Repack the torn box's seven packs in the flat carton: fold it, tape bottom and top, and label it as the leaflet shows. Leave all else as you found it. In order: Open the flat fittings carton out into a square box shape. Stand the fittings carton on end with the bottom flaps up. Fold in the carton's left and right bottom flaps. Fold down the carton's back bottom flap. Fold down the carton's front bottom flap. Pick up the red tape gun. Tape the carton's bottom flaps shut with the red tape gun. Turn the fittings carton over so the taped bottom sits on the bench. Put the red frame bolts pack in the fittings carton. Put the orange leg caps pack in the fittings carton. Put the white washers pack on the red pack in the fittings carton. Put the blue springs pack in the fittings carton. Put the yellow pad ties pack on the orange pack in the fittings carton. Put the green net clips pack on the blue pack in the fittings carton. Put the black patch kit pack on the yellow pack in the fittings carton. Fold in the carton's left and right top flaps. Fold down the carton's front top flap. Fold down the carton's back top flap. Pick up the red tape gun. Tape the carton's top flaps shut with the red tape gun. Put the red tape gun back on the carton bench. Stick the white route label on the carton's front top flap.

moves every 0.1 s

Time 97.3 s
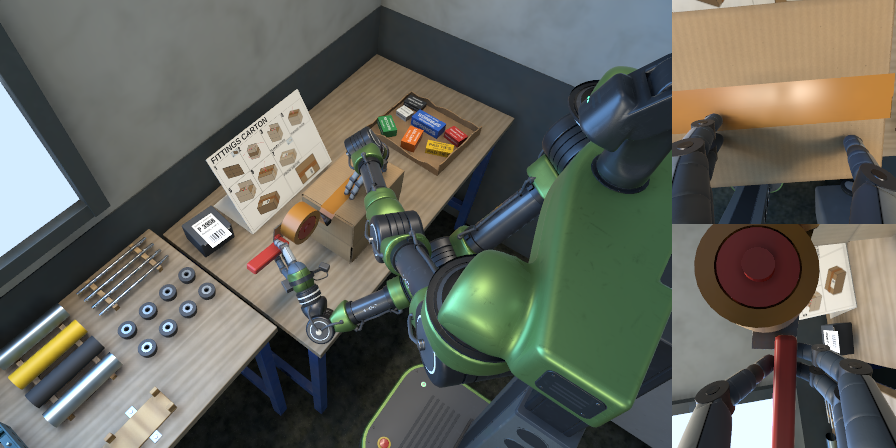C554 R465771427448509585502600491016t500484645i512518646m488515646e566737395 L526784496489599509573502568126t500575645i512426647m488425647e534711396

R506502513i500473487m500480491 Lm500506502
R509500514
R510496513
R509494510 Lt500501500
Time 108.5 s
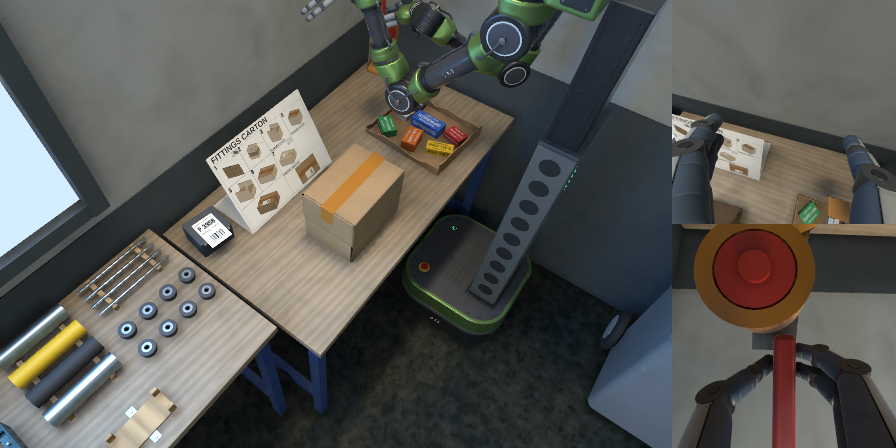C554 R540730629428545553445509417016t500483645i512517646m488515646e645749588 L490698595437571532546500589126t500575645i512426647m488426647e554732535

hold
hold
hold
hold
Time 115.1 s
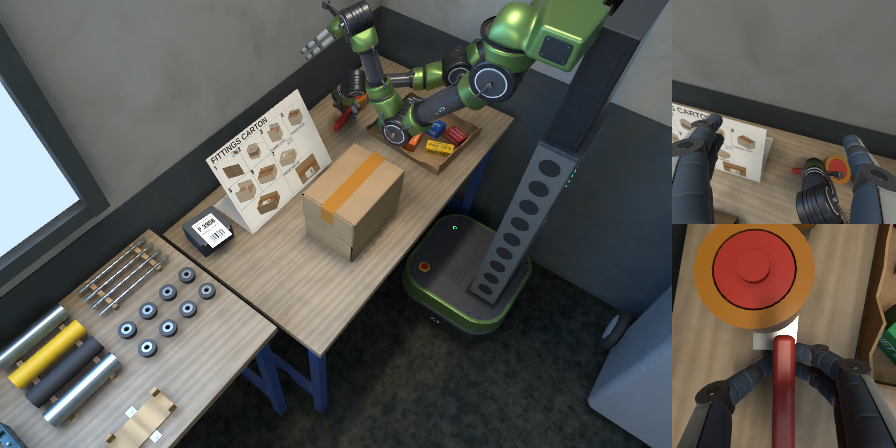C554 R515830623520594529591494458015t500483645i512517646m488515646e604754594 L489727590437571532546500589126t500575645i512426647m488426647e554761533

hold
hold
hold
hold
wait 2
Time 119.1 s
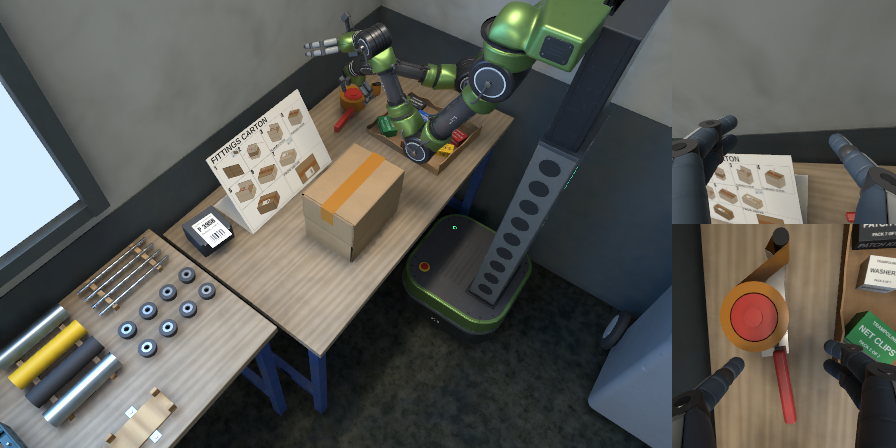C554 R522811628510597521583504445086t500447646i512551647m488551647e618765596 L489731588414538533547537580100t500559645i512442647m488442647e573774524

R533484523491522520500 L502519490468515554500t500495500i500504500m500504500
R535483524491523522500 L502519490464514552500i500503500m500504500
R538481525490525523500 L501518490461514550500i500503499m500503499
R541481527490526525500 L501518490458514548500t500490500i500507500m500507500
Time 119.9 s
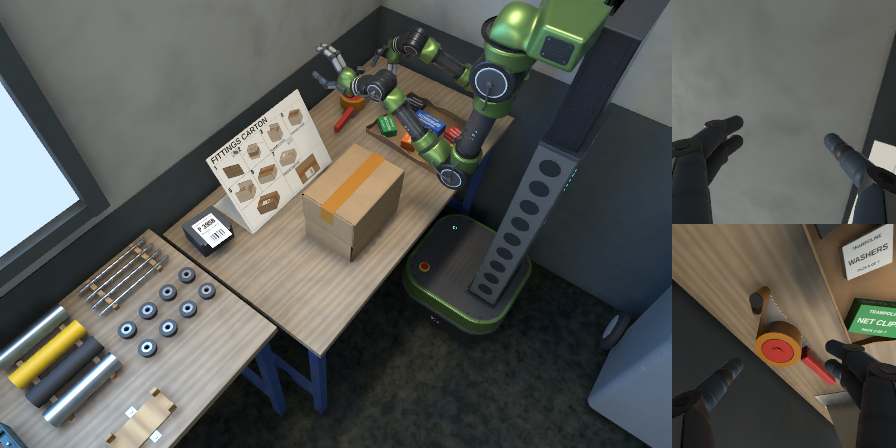C554 R546799646460591506530519407089t500446645i512553647m488553647e651779597 L489742582425480563475597501089t500554645i512448647m488447647e597781506

R554475534489530538500 L500514491448512536500
R554476535489529539500 L500513491447512534500
R554476534490528539500 L500512491445512532500
R554476534491528540500 L500511491444511530500
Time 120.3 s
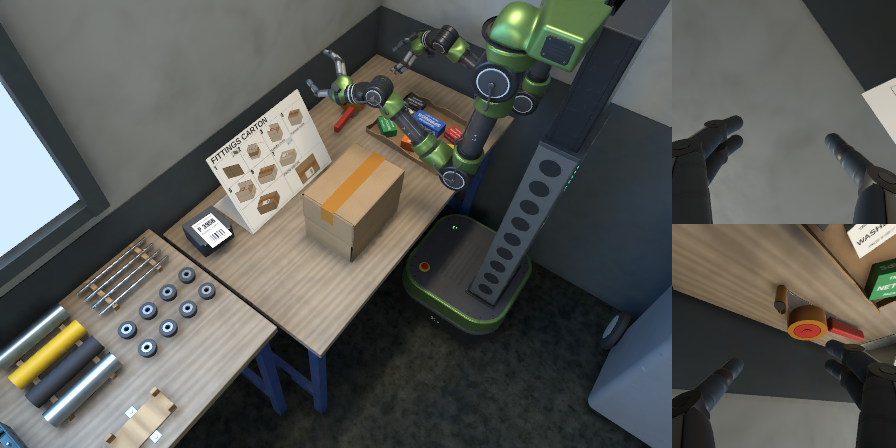C554 R562791657429569514492511401089t500446645i512553647m488553647e670781589 L489746580440495580439568459090t500554645i512448647m488447647e597781505

R554476534492527540500 L500510491442510528500
R551477532493525539500 L500510492444509525500
R537483523495517529500 L500506494459506517500
R521490513 L500503497476503510500
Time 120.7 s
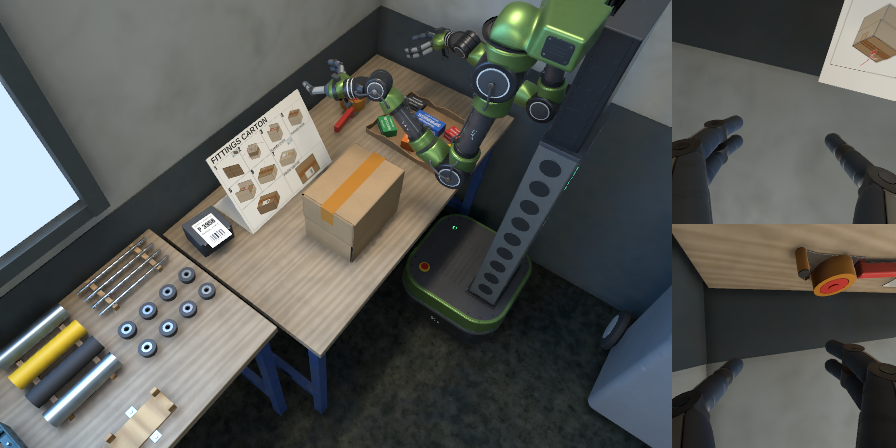C554 R577783668413538531464494407089t500446645i512553647m488553647e683780578 L489750577446528579422517440090t500554645i512448647m488447647e594780507

R508496505499504507500
R503499501
L501500499
R501499499
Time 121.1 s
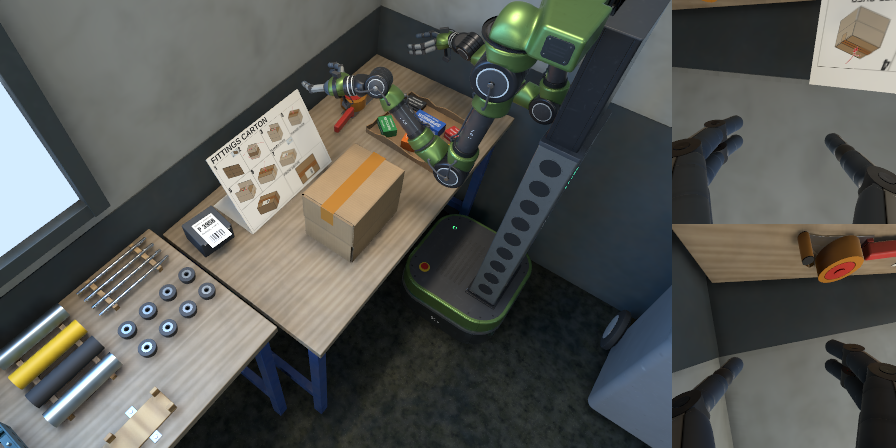C554 R579782669412533533462490408089t500446645i512553647m488553647e684779577 L489751577445533577421509440090t500554645i512448647m488447647e594780507

hold
hold
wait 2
R499500499
hold
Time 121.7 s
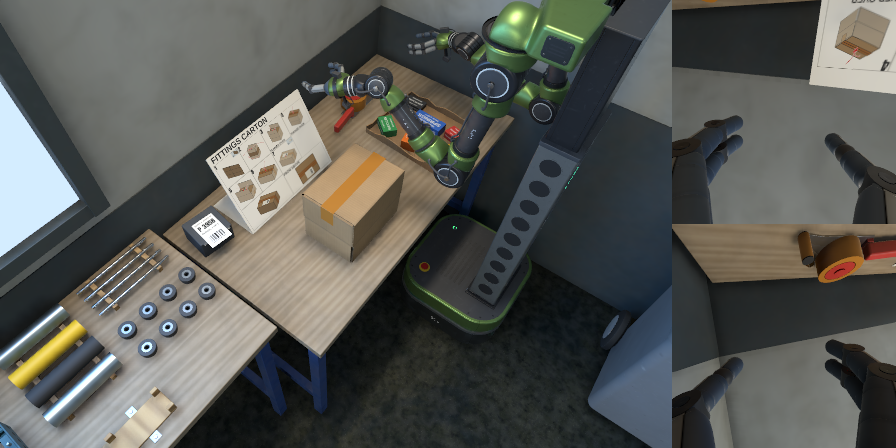C554 R579782669412533533462490408089t500446645i512553647m488553647e684779577 L489751577445533577421509440090t500554645i512448647m488447647e594780507

R500499499
hold
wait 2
R501498500 L501498500
R501494500e500495500 L501494500e499495501
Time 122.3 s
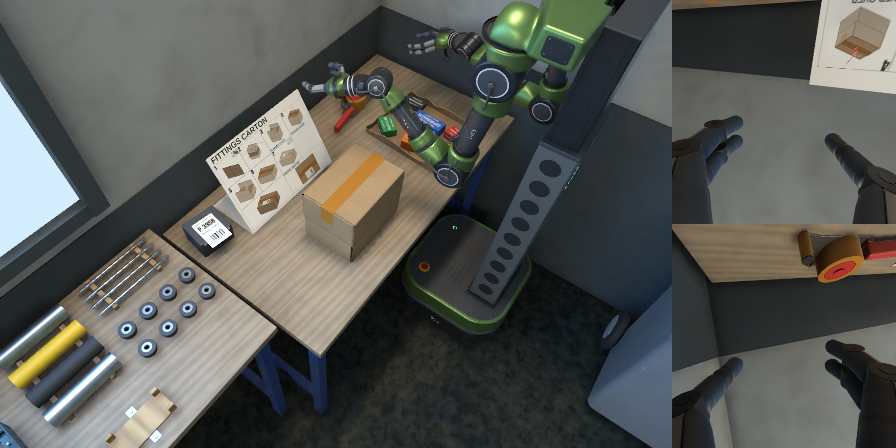C554 R579782669412533533462490408089t500446645i512553647m488553647e684779577 L489751577445533577421509440090t500554645i512448647m488447647e594780507

R501491500e500492500 L501491500e499492501
R501491499e500491500 L501491499e499491500
R501495499
hold
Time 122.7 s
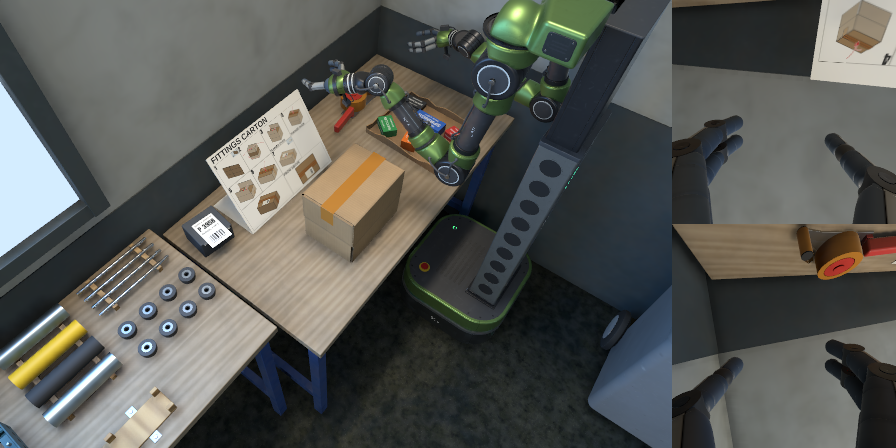C554 R579780669412533533462490408089t500446645i512553647m488553647e684777577 L489749577445533577421509440090t500554645i512448647m488447647e594778507

hold
hold
B499502500
B495508500
B490516500
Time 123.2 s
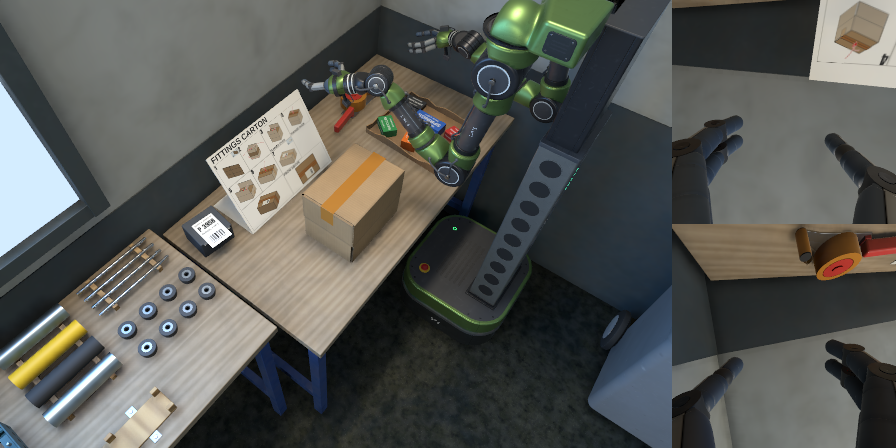C554 R579780668412533533462490408089t500446645i512553647m488553647e683777576 L489749577445533577421509440090t500554645i512448647m488447647e594778506

B486524501
B482531501
B477537501
B473543501
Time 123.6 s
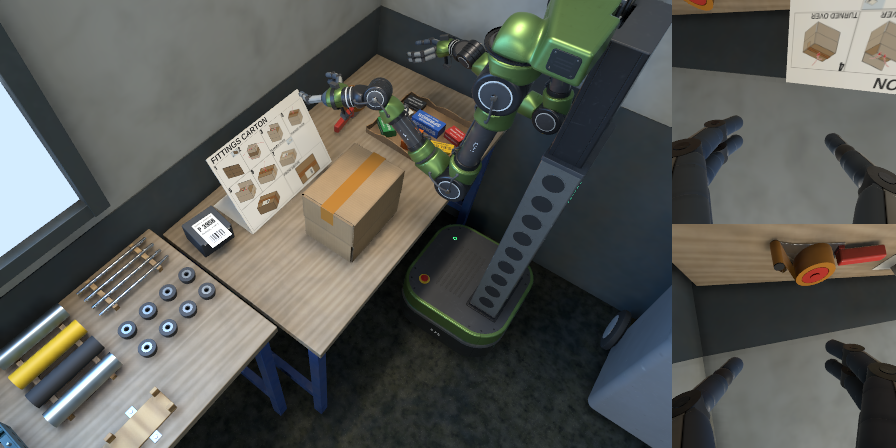C554 R577780654412533533462490408089t500446645i512553647m488553647e682777562 L487749562445533577421509439090t500554645i512448647m488447647e592778492

B470549501
B468554501
B465557502
B463560502
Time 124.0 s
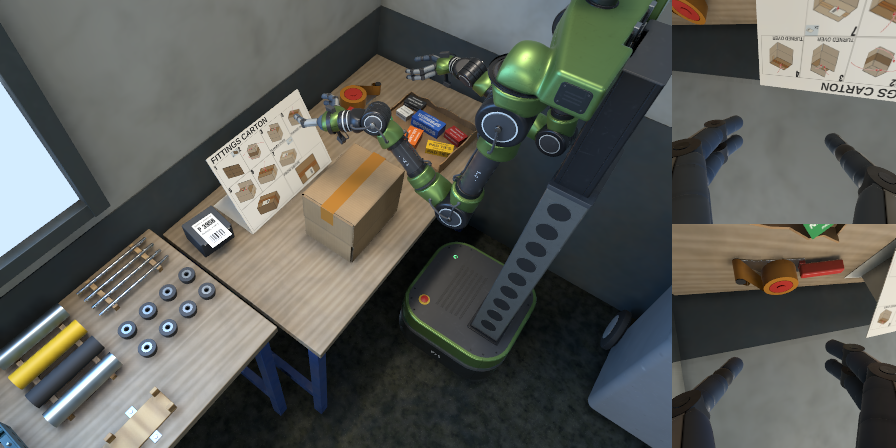C554 R573780625411533533462490408089t500446645i512553647m488553647e679777537 L484749533445533576421509439090t500554645i512448647m488447647e590778467

B462562502
B462564501
B461564502
B461564502
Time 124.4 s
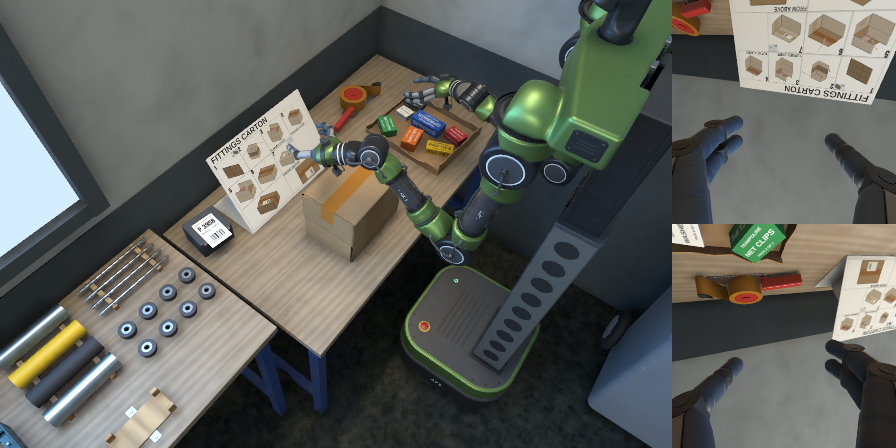C554 R569780594411533532463490408089t500446645i512553647m488553647e676777507 L481749501444533576421509439090t500554645i512448647m488447647e586778437

B462562502
B464559501
B466556501
B469552501
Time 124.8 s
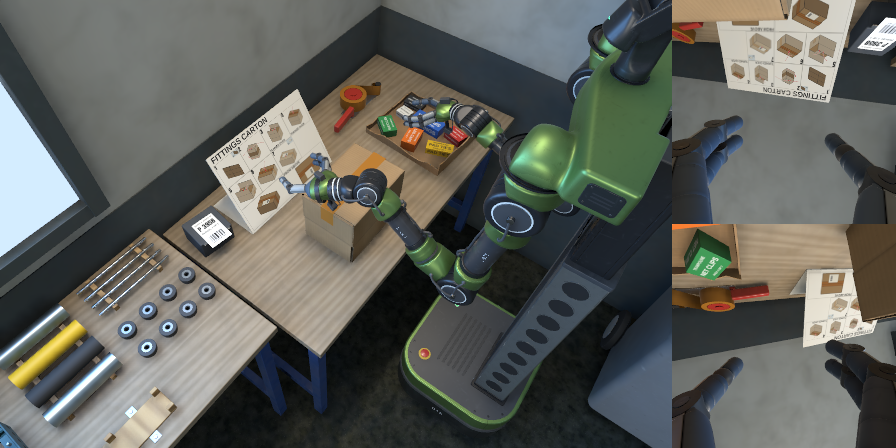C554 R566780566411533532463491408089t500446645i512553647m488553647e673777479 L478749472444533576422509438090t500554645i512448647m488447647e584778408

B472547502
B475541501
B479534501
B483528501
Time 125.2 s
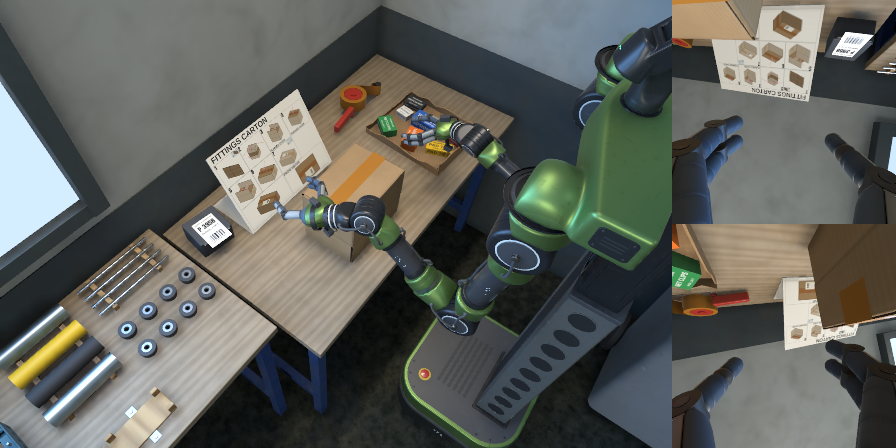C554 R564780548411533532463491407089t500446645i512553647m488553647e670777458 L476749454444533576422509438090t500554645i512448647m488447647e582778387

B488520501
B492513500
hold
hold
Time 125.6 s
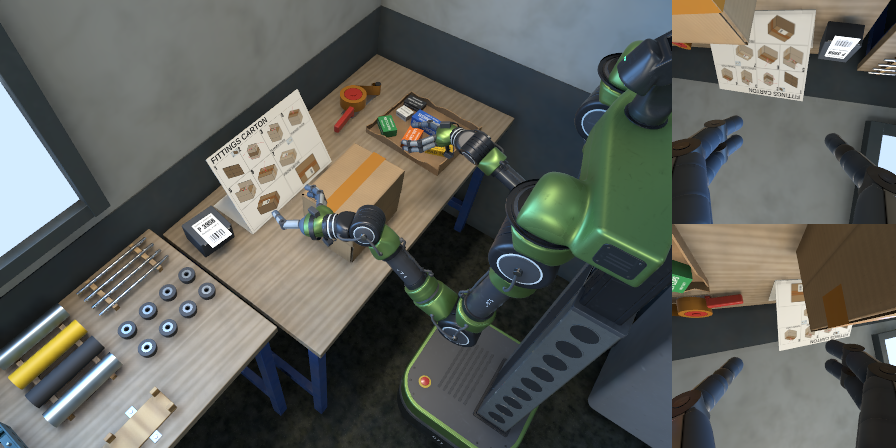C554 R563780541411533532463491407089t500446645i512553647m488553647e670777451 L475749447444533576422509438090t500554645i512448647m488447647e581778380

hold
L508520495 B500501500
R500499498 L515540486
L522558480
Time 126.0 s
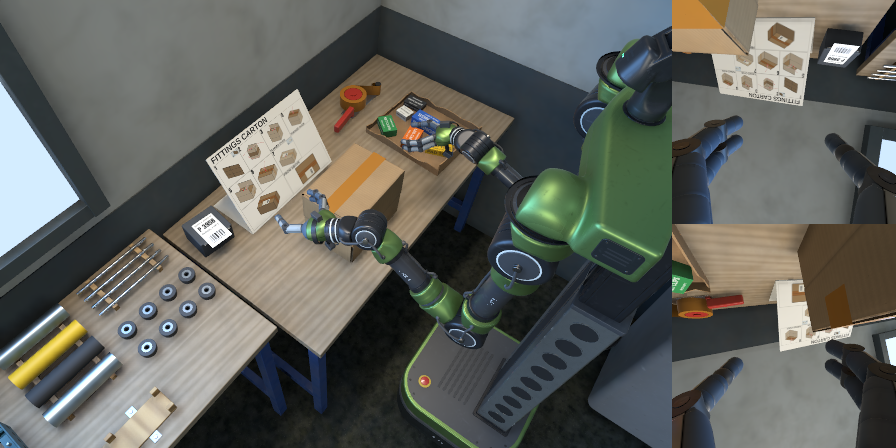C554 R563780542411533532463490407089t500446645i512553647m488553647e670777451 L477756446444533576422509438090t500554645i512448647m488447647e585779378

R500499496 L524563478
R501500498 L523559482500501500500
L520553485
R500500499 L515540489
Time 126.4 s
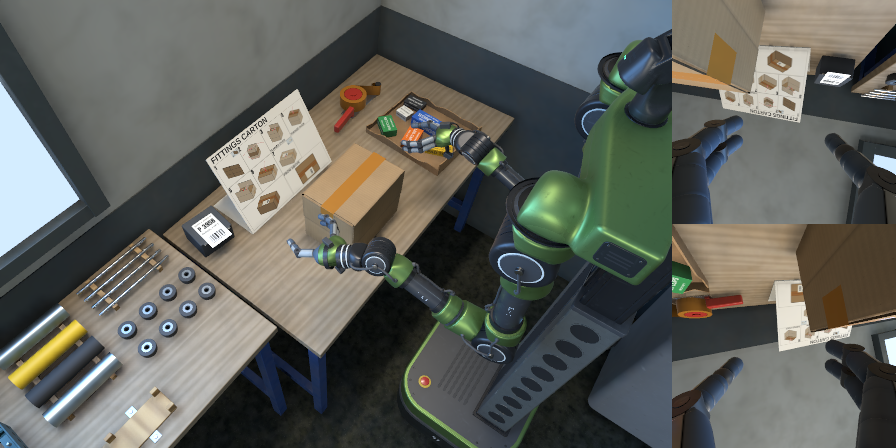C554 R563780541411533532463490407089t500446645i512553647m488553647e670777451 L484772441444533576422509439090t500554645i512448647m488447647e600778369

L511529491
R500499498 L507517494
hold
hold
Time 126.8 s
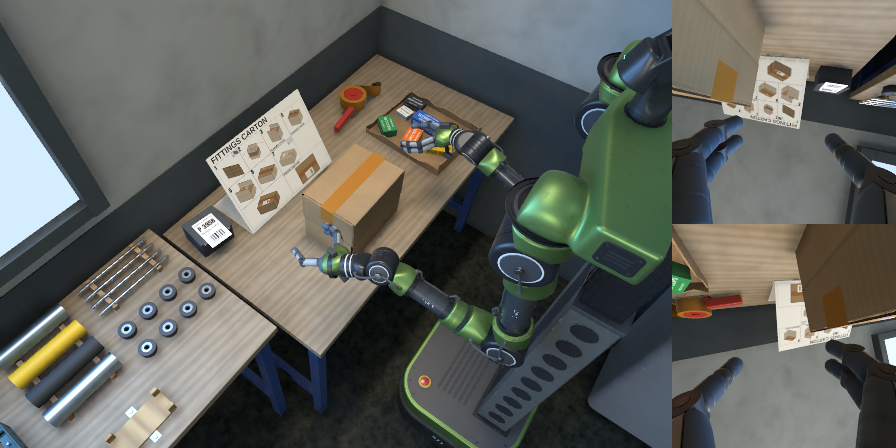C554 R563780540411533532463490407089t500446645i512553647m488553647e670777451 L486780439444533576421509439090t500554645i512448647m488447647e605777366

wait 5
R502499499
hold
hold
hold
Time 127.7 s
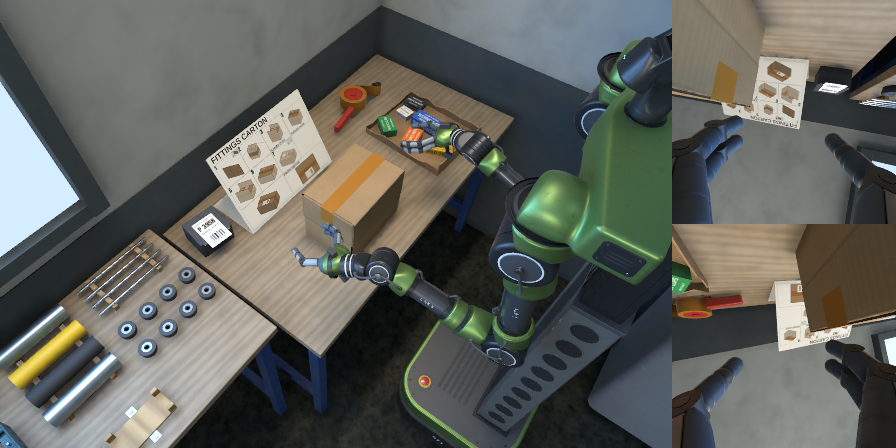C554 R563780540411533532463490407089t500446645i512553647m488553647e670777451 L486780439444533576421509439090t500554645i512448647m488447647e605777366

R494511503504501506500 L496511507504500506500
R487522507508501511500 L492522515508500511500
R482530508511501514500 L491530521511500514500
R481530507511500514500 L492530522511500514500
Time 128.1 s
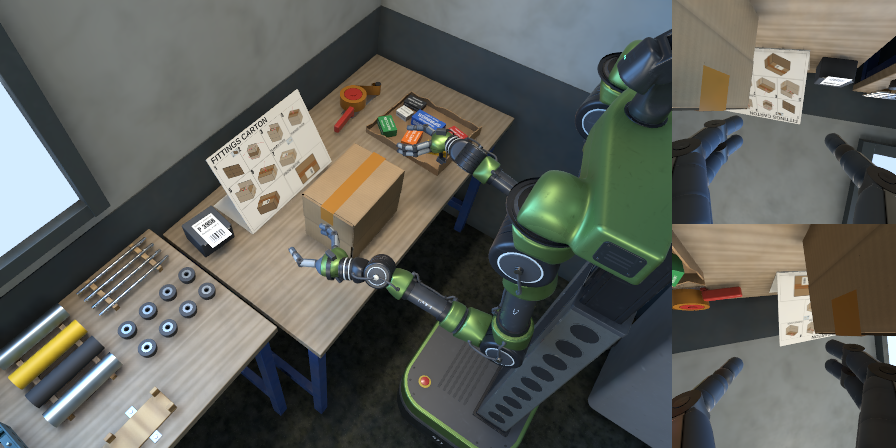C554 R560785543409523535463493407089t500446645i512553647m488553647e670777452 L484785442441523578421506439090t500554645i512448647m488447647e605777366

R483528505510500513500 L493528521511501513500
R484527504510500513500 L494526520510501512500
R485526504509500512500 L493525519510501512500
R484525505509500512500 L494525519509501512500
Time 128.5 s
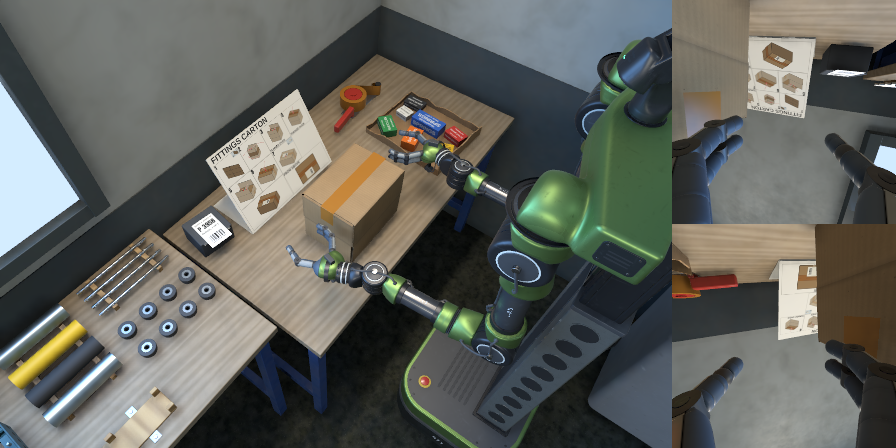C554 R554794545407505537463499407089t500446645i512553647m488553647e667778455 L481794449439505579421501439090t500554645i512448647m488447647e601778368

R483527506510500513500 L492527520510501513500
R481528506511500514500 L492528522511501515500
R478524497510499513500 L499523527510502513500
R475516486508498510500 L509516532508502510500
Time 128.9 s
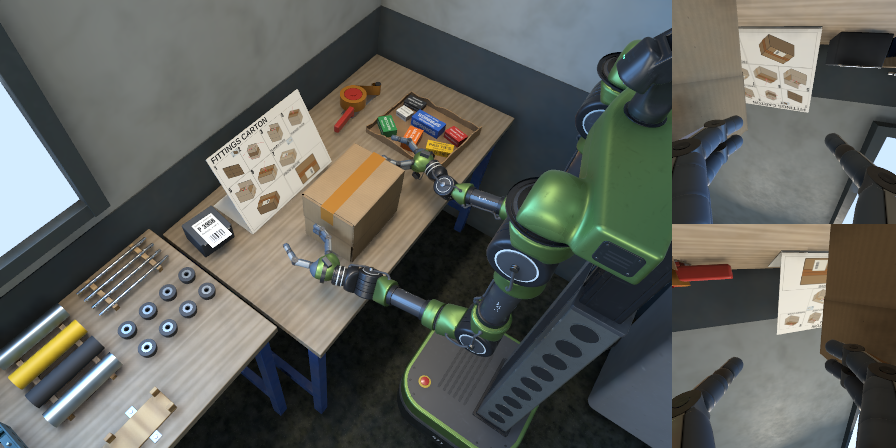C554 R548803546408488537462503407089t500446645i512553647m488553647e659779461 L478803456440488579420496440090t500554645i512448647m488447647e591779374

R478508481 L515508528505502506500
R485503483 L514503520
R492496489501500502500 L509496511
R497490494500500501500 L505490505500500500500
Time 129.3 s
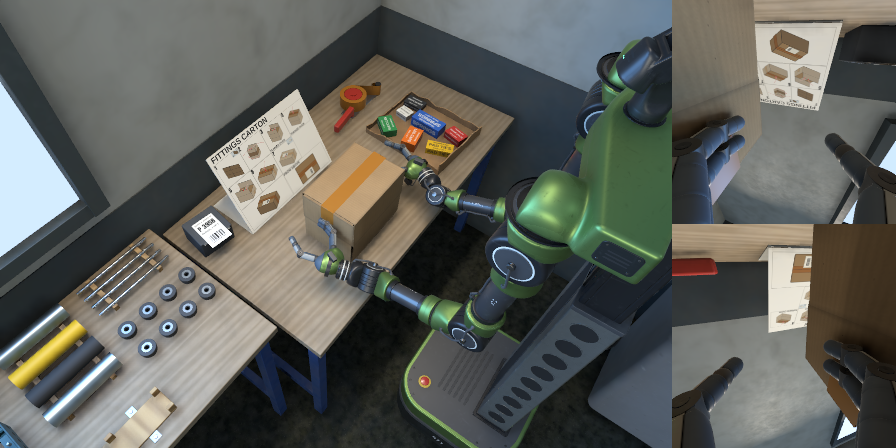C554 R543804542408483536463505407087t500446645i512550647m488550647e655779464 L482804462442483580420495440087t500554645i512450647m488450647e588779377

R498485498496500495500 L502485502496500495500
R498482499491500489500i500505499m500505499 L501482502491499489500i500495499m500495499
R499481500487501484500m500506499 L501481502487499484500i500494499m500494499
R499482499485500482500i500506499m500506499 L502482502485500481500i500494499m500494499
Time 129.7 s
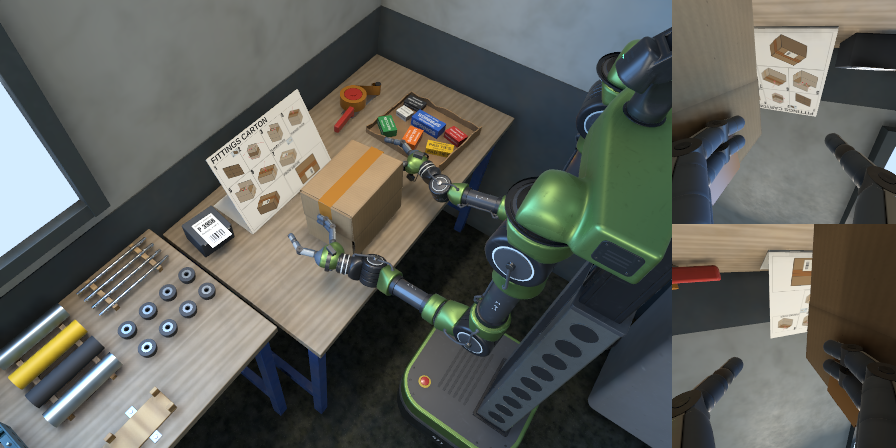C554 R543799543407497538462501407088t500446645i512551647m488551647e658779462 L481799463439497579421499439088t500554645i512449647m488449647e591779374

R499485498484499480500 L503485502485501480500i500494499m500494499
R499487497484499480500i500505500m500505500 L503488503485501479500
R498490497484499479500 L503491503484501479500m500495499
R498493496484499479500 L503493504484501479500i500496499
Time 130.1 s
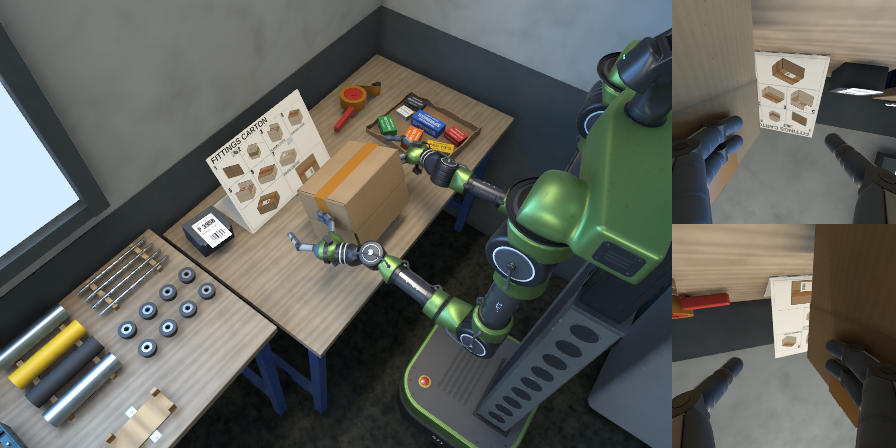C554 R543797543410523536461494408090t500446645i512553647m488553647e660779461 L481797463441523577421506438090t500554645i512447647m488447647e593779373

R498496496483498479500m500504499 L504496504484502479500
R499499496483498479500i500504499 L505499503484502478500
R499501496483498479500 L505501503484501478500i500495499m500495499
R499504497483499479500 L504504503484501478500
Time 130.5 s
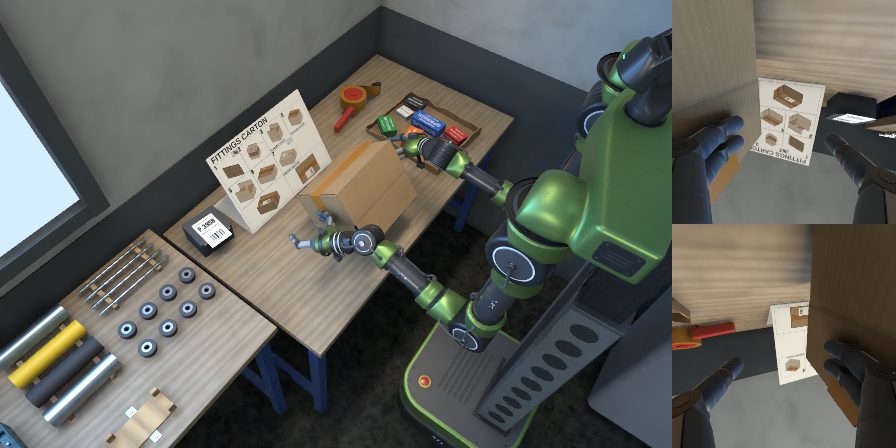C554 R543798543418549529460486409088t500446645i512551647m488551647e655779464 L482798463450549572423514438089t500554645i512448647m488448647e588779376

R499506497483499479500i500506499m500506499 L504506503484501479500i500494499m500494499
R498508497484500479500m500507499 L504509503484501479500
R498511497484500479500i500507499 L504511503483500479500m500493499
R498513497484500479500m500508499 L503514503483500479500i500493499
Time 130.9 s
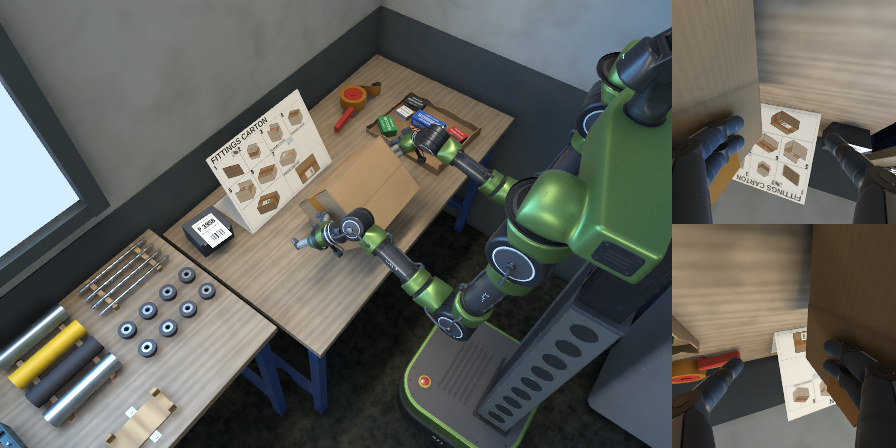C554 R543801542429568520457481412088t500446645i512551647m488551647e646778470 L482801463462567564426519436088t500554645i512449647m488449647e580778383

R499516497484500479500i500508498 L503516503483500479500
R498518497484500479500 L503519503484500479500i500492499m500492499
R498521497484500479500i500509498m500509498 L503521503484500479500
R498523497483500479500 L503523503484500479500m500491499
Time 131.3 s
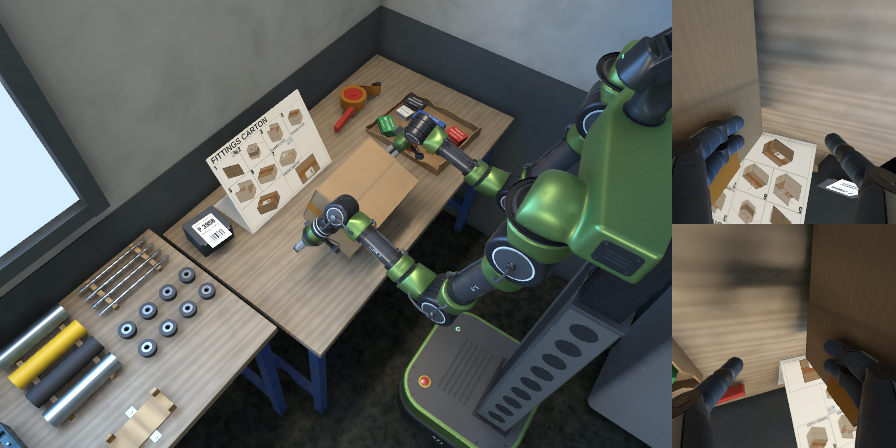C554 R544809542449586505451475416088t500446645i512551647m488551647e636775477 L483809463482586549432525431088t500554645i512449647m488449647e571775392

R498525498484500479500i500510498 L503525503483500479500i500491499
R498526498484500479500m500510498 L503526503483500479500
R498525497488500483500i500510498 L503525503486500483500i500491498
R498522497492499489500i500511498m500510498 L503522503m500491498
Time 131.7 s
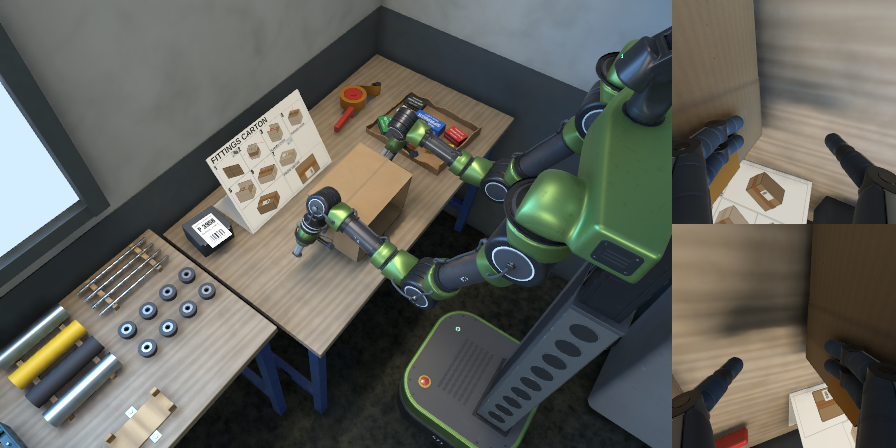C554 R544817542467594490446473420088t500446645i512551647m488552647e625771485 L483817462501594534437527427089t500554645i512448647m488448647e560770400

R499515496 L504515503i500491498
Rm500510498 L504508502m500490498
R499502496m500510498 Li500490498
R498500496501500500500
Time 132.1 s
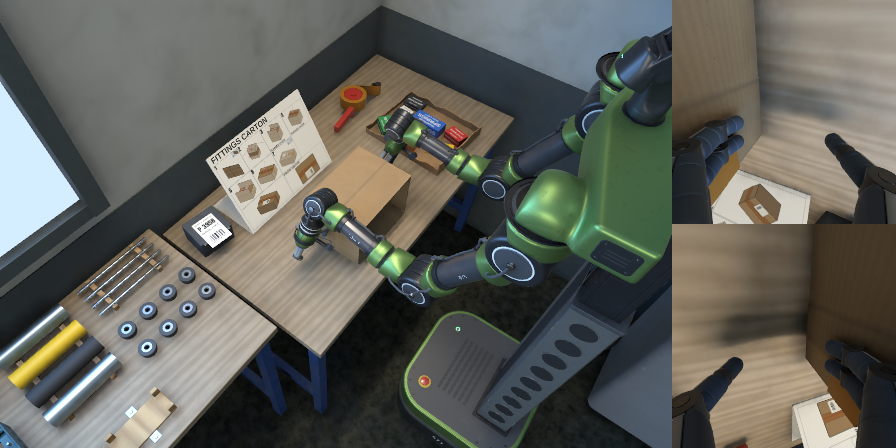C554 R544820542470595487446472421089t500446645i512552647m488552647e623770486 L483820462504595532438528426089t500554645i512448647m488448647e558769402

Ri500511498m500510498
Ri500511499 Li500490498
R498499498m500510498 L502499503i500489498m500489498
R503499503 L498498497
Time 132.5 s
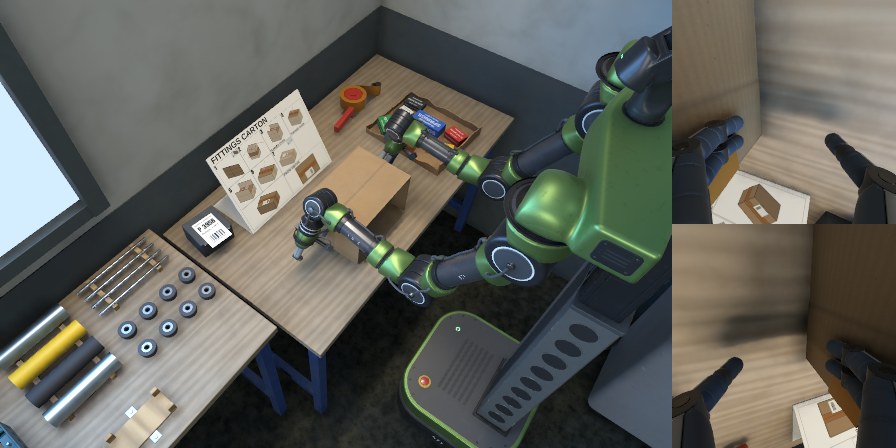C554 R544821542470595487445472421090t500446645i512554647m488553647e623770486 L483821462504595532438528426089t500554645i512448647m488447647e558769402

R507498508502500502500 L494498491501500503500
R508496509509500510500m500509499 L493496489507500511500
R508493507516500519500i500504499m500504500 L495493490515500521500
R506491503522500527500i500494500m500495501 L499491493521500528500i500505501m500505501
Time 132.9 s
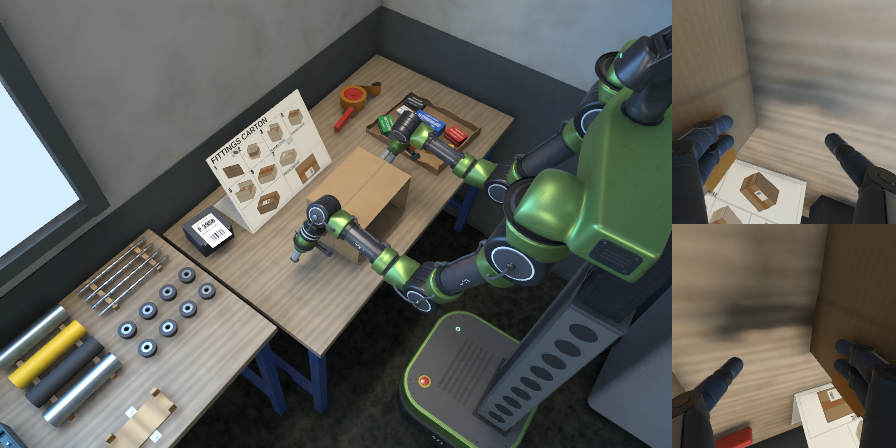C554 R546820545459591496449474418099t500446645i512562646m488562645e628772484 L481820460493591540435526429099t500554645i512438645m488438645e562771398

R505488501524500531500i500492501m500492501 L502488495524500532500i500508501m500508501
R503488499525500533500i500492501m500492501 L503488497525500533500i500508501m500508501
R502489499525500534500 L502489498525500533500
R501490500526500534500 L502490499526500533500
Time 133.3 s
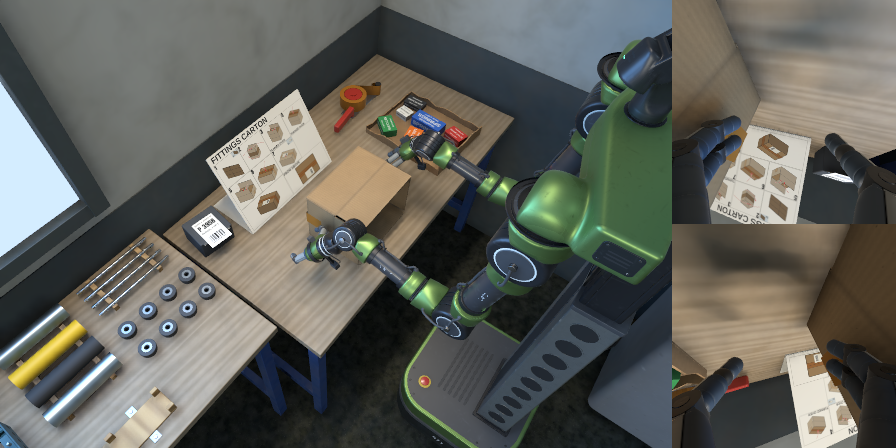C554 R546817546434574516456479413091t500446645i512554647m488554646e645778471 L480816459467574559428520434091t500554645i512446646m488446646e579778384

R501490499525500533500 L502490499525500533500
R501491499524500531500 L502491499524500531500
R501492498522499529500 L503492500522501529500
R500493497520499526500 L503493500521501526500
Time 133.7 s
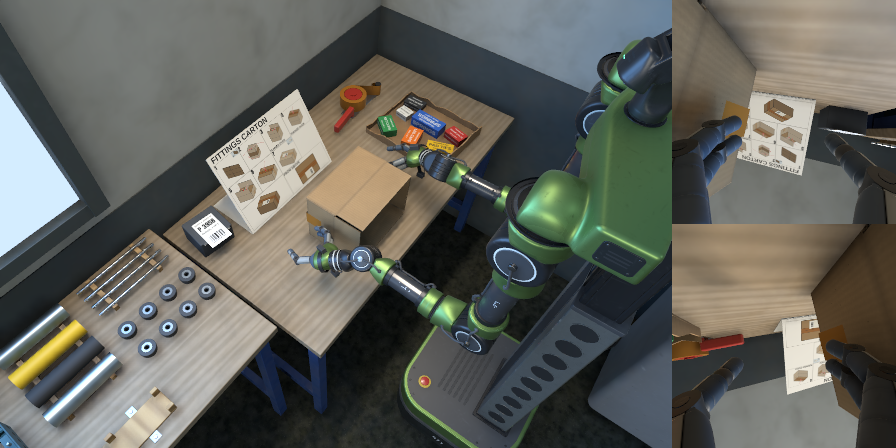C554 R546813547413537533461490408090t500446645i512553647m488553647e656779463 L480812459445538574423509437091t500554645i512447646m488446646e590779375

R499495497518499524500 L503494501519501523500
R499495497516499522500 L503495501517501521500
R499495498515499521500 L502495501516501521500
R499494499516499522500 L501495501517501522500
